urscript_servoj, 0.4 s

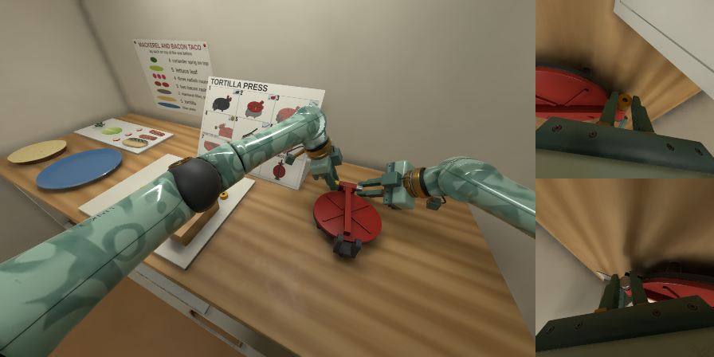R joints 81 51 -70 95 102 -54 -42, 641 -180 40, 47 59 -66, -86 12 -50, 19. L joints 93 -6 -67 43 108 -87 -32, 652 -99 44, 9 -49 -87, 97 -14 19, 24. Torso joints 222. Base. Head 11 40. Camera 202 16 406, 76 15 -64, 19 -98 0
servoj([1.4194, 0.8971, -1.2219, 1.6599, 1.7778, -0.9367, -0.7382]) # right
rq_move(212) # right
servoj([1.6293, -0.0961, -1.1773, 0.7437, 1.8934, -1.5233, -0.5670]) # left
rq_move(200) # left
set_torso([0.222])
set_base([0.000, 0.000, 0.0000])
set_head([0.1920, 0.6905])

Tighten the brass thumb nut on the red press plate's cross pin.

servoj([1.5805, 0.6703, -1.2897, 1.1493, 2.4339, -1.5364, -0.5780]) # right
rq_move(255) # right
servoj([1.5338, 0.1085, -1.2617, 1.2353, 1.4752, -1.2145, -0.4445]) # left
rq_move(255) # left
set_base([0.000, 0.000, -0.0001])
set_head([0.1897, 0.6912])
